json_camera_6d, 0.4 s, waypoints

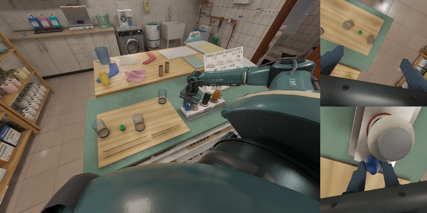R 171 4 686, 1 68 74, 81 43 -40, 29. L -242 -163 151, 0 70 72, -82 41 -39, 110. Base. Head -34 46. Camera 564, 0 -70 -72
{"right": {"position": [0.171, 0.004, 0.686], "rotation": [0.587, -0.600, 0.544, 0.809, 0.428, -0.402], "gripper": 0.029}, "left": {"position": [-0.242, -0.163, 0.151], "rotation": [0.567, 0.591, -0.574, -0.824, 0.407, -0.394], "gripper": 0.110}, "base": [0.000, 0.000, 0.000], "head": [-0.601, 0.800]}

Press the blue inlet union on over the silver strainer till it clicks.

{"right": {"position": [0.171, 0.004, 0.686], "rotation": [0.590, -0.598, 0.543, 0.808, 0.430, -0.404], "gripper": 0.044}, "left": {"position": [-0.242, -0.163, 0.150], "rotation": [0.567, 0.591, -0.573, -0.824, 0.408, -0.394], "gripper": 0.110}, "base": [0.000, 0.000, 0.000], "head": [-0.598, 0.797]}
